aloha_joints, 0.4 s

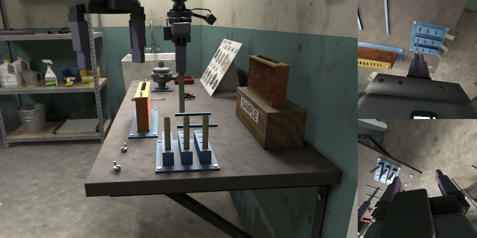R joints 16 -8 -32 86 7 -104 25, 463 2 315, 0 0 -100, 0 -100 0, 94. L joints 52 62 -95 112 -59 -29 3, 310 307 247, 0 0 -100, 77 -64 0, 2. Torso joints 759. Base. Camera 903 -254 374, -69 64 -33, 68 73 -2
[0.915, 1.086, -1.650, 1.958, -1.028, -0.514, 0.049, 0.03, 0.277, -0.139, -0.551, 1.503, 0.130, -1.812, 0.439, 1.00, 0.759, 0.000, 0.000, 0.000]

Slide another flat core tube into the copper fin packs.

[0.835, 1.292, -1.674, 2.244, -0.985, -0.631, 0.075, 0.04, 0.277, -0.138, -0.552, 1.503, 0.130, -1.812, 0.440, 1.00, 0.759, 0.000, 0.000, 0.000]
